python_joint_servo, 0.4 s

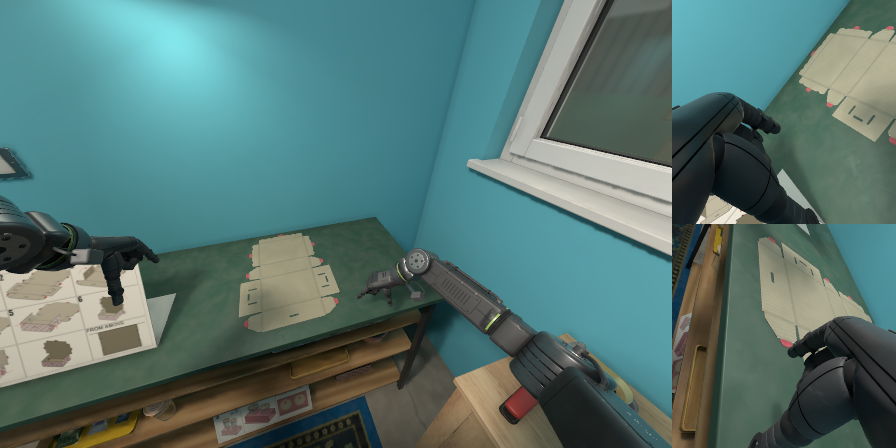R joints 49 33 -52 72 87 -64 -56, 570 -132 58, 2 7 -100, 24 97 7, 61, tips 13 -11 103, 13 89 104, 5 37 63, -8 34 55, -18 33 50. L joints 144 89 -127 125 79 -74 37, 438 358 317, 0 0 -100, -100 0 0, 61, tips 13 11 103, 13 -89 104, 5 -37 63, -9 -33 56, -18 -33 50. Torso joints 724. Base. Head -2 34. Camera 136 -2 634, 83 -3 -56, -3 -100 0
right.servo_j([0.864, 0.568, -0.916, 1.249, 1.526, -1.118, -0.976])
right.gripper.move(0.061)
right.move_thumb(0.013, -0.011, 0.103)
right.move_index(0.013, 0.089, 0.104)
right.move_middle(0.005, 0.037, 0.063)
right.move_ring(-0.008, 0.034, 0.055)
right.move_little(-0.018, 0.033, 0.050)
left.servo_j([2.517, 1.548, -2.211, 2.176, 1.379, -1.290, 0.654])
left.gripper.move(0.061)
left.move_thumb(0.013, 0.011, 0.103)
left.move_index(0.013, -0.089, 0.104)
left.move_middle(0.005, -0.037, 0.063)
left.move_ring(-0.009, -0.033, 0.056)
left.move_little(-0.018, -0.033, 0.050)
torso.move(0.724)
base.move(0.000, 0.000, 0.000)
head.move(-0.031, 0.596)

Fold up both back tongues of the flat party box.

right.servo_j([0.864, 0.568, -0.917, 1.251, 1.525, -1.119, -0.974])
right.move_thumb(0.013, -0.010, 0.103)
right.move_middle(0.006, 0.036, 0.063)
right.move_ring(-0.009, 0.034, 0.055)
left.servo_j([2.517, 1.550, -2.210, 2.177, 1.380, -1.291, 0.653])
left.move_thumb(0.013, 0.010, 0.103)
left.move_middle(0.006, -0.036, 0.063)
left.move_little(-0.018, -0.032, 0.050)
base.move(0.083, -0.003, 0.100)
